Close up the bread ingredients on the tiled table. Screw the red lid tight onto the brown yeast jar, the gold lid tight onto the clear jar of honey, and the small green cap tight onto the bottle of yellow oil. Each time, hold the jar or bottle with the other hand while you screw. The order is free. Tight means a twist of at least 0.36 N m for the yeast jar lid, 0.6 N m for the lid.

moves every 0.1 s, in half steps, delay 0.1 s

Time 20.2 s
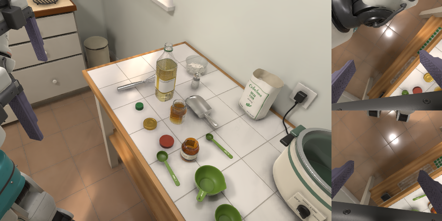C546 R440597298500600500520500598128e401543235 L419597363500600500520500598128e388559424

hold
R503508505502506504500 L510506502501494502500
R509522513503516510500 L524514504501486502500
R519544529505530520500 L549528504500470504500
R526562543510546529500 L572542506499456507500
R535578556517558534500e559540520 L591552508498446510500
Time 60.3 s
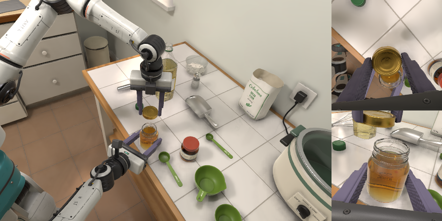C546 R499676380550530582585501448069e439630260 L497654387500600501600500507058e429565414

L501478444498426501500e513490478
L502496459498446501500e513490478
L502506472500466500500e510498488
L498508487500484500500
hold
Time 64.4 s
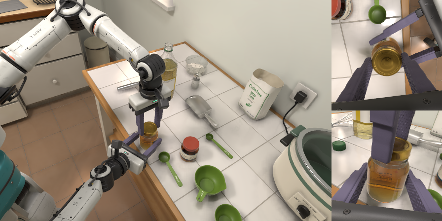C546 R499676380550529582585500448069e439630259 L496662376500600500419500441058e437580418

L501504502500596500500
L500504500500596500500
L500504500499596498500
L500504500499586498500
L501506502499568498500
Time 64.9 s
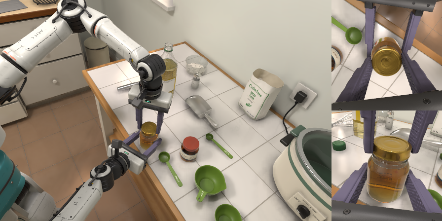C546 R499676380550529582585500448069e439630259 L496662376500600500406500534058e437582419

L500506500499548498500
L500504500499530498500
L500504500500516500500
L501504502500508500500
hold
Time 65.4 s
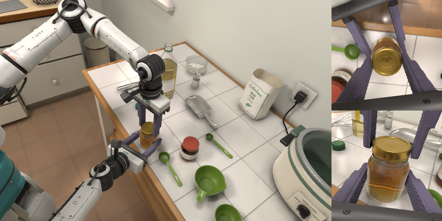C546 R499676380551529581585500447069e439630260 L496662376500600500426500567058e437583420

hold
L501504502499528498500
R500500500500498500500 L501504502499550498500
L500504500499556498500
L500504500500556500500
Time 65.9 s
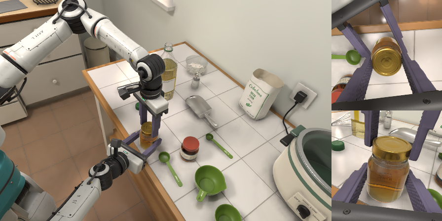C546 R499676380552530580584500446069e439629260 L496663376500600500442500581058e437583420

L500504500500554500500
R500500500 L500504500500550500500
L498504501500542500500e499514507
L501504502500532500500
L498504501500522500500
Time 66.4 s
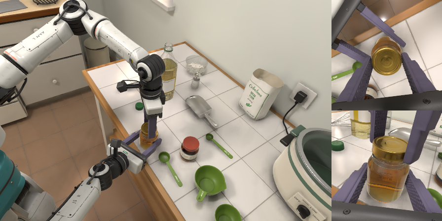C546 R499677380552530580584500446069e439629260 L497663376500600500476500597059e437584420

hold
hold
hold
R500500500500494500528
hold
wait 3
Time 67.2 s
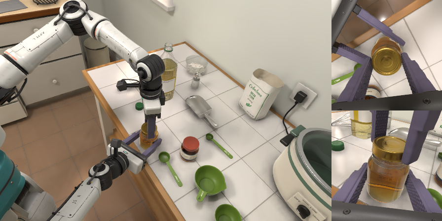C546 R499677380552530580584500446070e439629260 L497663376501600500481500598058e437585421

hold
R495498494
R486492480
R474480457 L499494503
R461470435 L500478504
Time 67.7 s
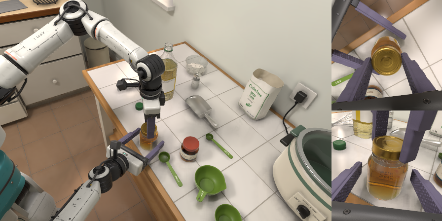C546 R497676378550530581585500448097e440629257 L497663376501600500484500599058e437585421

R453464423 L515462517500496500500
R450462418 L537456538500492500500
R455470428 L557466561500490500500
R468478449 L571484579500486500500
R481488471 L574494586501486497500
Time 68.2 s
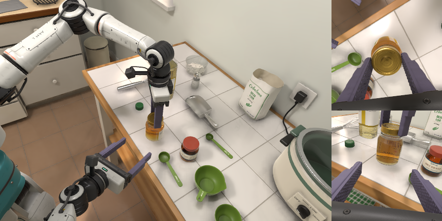C546 R486667358550530581585500447097e441618235 L504655384499600499479500598058e438583419

R492496488 L575498588501486497500
L570504581502486499500
L563518572504488498500
L545530549503492496500
L521534525
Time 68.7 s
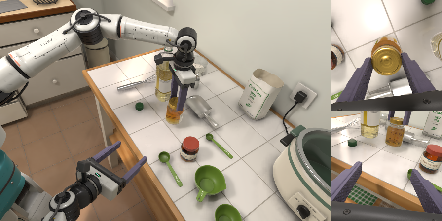C546 R483665354550530581585500448097e440616230 L523657406499600499467501594058e448588410

L505526506
L500510500
hold
L500500500
hold
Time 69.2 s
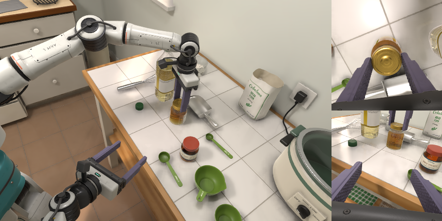C546 R483665354550530582585500448097e440616231 L526663409500600500465500594058e450591409

L500498500
hold
hold
hold
L500496500
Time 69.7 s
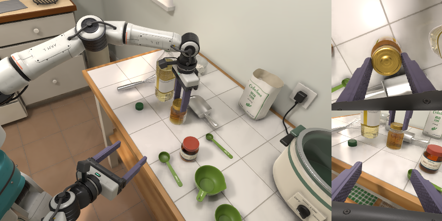C546 R483665354550530582585500448097e440616230 L526663409500600500465501594058e450591409

hold
hold
hold
L499500498500500500528
hold
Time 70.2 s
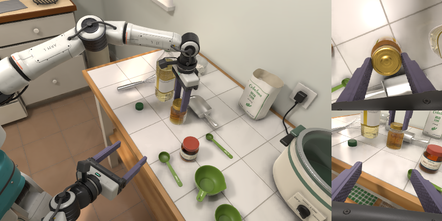C546 R483665354550530582585500448097e440616230 L526663409500600500465501594058e450591409

hold
hold
hold
hold
hold
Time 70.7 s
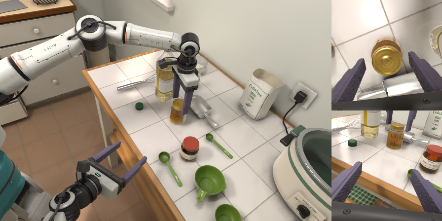C546 R483665354550530582585500448097e440616230 L526662409500600500465500594086e450591409

hold
R499486503502502499500 L500486500
R496472504504506498500 L498468501501496502500
R491452509504508496500 L489440505499482503500
R488438513506512495500 L477422512496464506500
R487432515506512495500 L463418516494444510500
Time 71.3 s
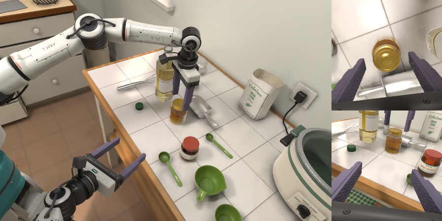C546 R482659355553527580583500445097e441613231 L525656409499600499460500592086e450588408

R487434515506512495519 L453424519491426513500
R492446511506510495500 L450430521488418513500
R495464507504506496500 L452432520486418512500
R497482504 L455436522484420508500
L462440523485420505500
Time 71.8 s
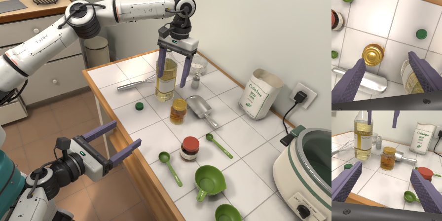C546 R480644358562520576578500437101e441606236 L513635415494599487412500547086e444581411

R500500500 L467446528484418504500e451494545
L473448531483418502480
L479452538483418497500
L484456539482418496500
L489460546483418493500
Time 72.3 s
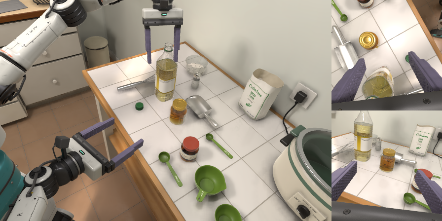C546 R480644359562520576578500437116e441606236 L505620423509596472404501471082e430578423

L496466551487418491500
L498468555488418490500
L500468558489420487500e451538536
L501472555493426486500
L500476549496434488500
